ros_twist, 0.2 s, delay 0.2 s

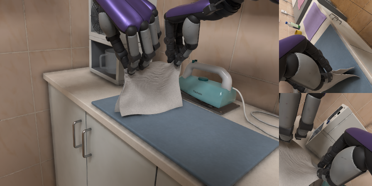R 996 -325 1027, 31 8 -95, 68 68 28, 0, tips 28 61 216, 36 85 219, 8 83 217, -22 88 213, -48 92 191. L 856 -182 1023, 35 -14 -93, 63 77 12, 0, tips 27 -73 215, 37 -98 219, 7 -97 218, -21 -94 213, -48 -98 191. Camera 169 -255 1204, 93 5 -37, 8 -99 7

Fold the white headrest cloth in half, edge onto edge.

right_twist: {linear: {x: 0.028, y: 0.036, z: 0.039}, angular: {x: 0.02, y: -0.06, z: -0.02}}
right_gripper: {position: 0.000}
right_thumb: {thumb_x: 0.000, thumb_y: 0.000, thumb_z: 0.000}
right_index: {index_x: 0.000, index_y: 0.000, index_z: 0.000}
right_middle: {middle_x: 0.000, middle_y: 0.000, middle_z: 0.000}
right_ring: {ring_x: 0.000, ring_y: 0.000, ring_z: 0.000}
right_little: {little_x: 0.000, little_y: 0.000, little_z: 0.000}
left_twist: {linear: {x: 0.027, y: 0.032, z: 0.036}, angular: {x: 0.01, y: -0.06, z: 0.04}}
left_gripper: {position: 0.000}
left_thumb: {thumb_x: 0.005, thumb_y: -0.032, thumb_z: -0.012}
left_index: {index_x: -0.003, index_y: 0.014, index_z: -0.005}
left_middle: {middle_x: 0.000, middle_y: 0.008, middle_z: -0.005}
left_ring: {ring_x: 0.000, ring_y: 0.000, ring_z: 0.000}
left_little: {little_x: 0.000, little_y: 0.000, little_z: 0.000}
